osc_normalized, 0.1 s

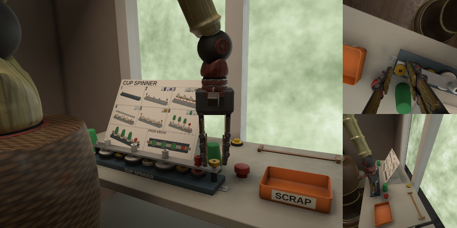R 308 -386 88, 0 0 -100, -17 99 0, 36. Camera -302 -488 338, 92 33 -21, 33 -94 -4

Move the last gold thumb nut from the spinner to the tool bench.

[-0.002, -0.006, 0.003, -0.001, 0.001, -0.343, 0.45]
